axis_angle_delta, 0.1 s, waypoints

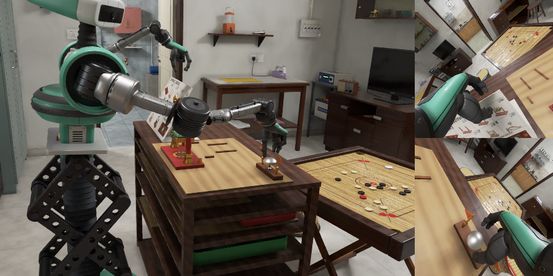R 674 -146 99, 0 -1 -100, 88 47 -1, 65, tips 15 7 124, 24 87 126, 6 87 126, -10 40 66, -22 39 59. L 474 398 356, 8 -1 -100, -100 0 -8, 36, tips 15 -21 124, 24 -73 126, 7 -72 125, -10 -40 66, -21 -39 60. Base. Camera -61 -1365 563, 35 89 -29, 94 -35 3

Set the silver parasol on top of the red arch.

right position: 0.0 0.0 -2.4; rotation: 0.23 -0.60 0.77 0.9; thumb: 0.0 0.0 0.0; index: 0.0 0.0 0.0; middle: 0.0 0.0 -0.1; ring: 0.0 0.0 0.0; little: 0.0 0.0 0.0
left position: 0.0 0.0 0.0; rotation: -0.27 0.67 0.69 0.7; gripper: 3.6; thumb: 0.0 0.1 0.0; index: 0.0 0.0 0.0; middle: 0.0 0.0 0.0; ring: 0.0 0.0 0.0; little: 0.1 0.0 -0.1
base: 0.0 -0.1 0.0
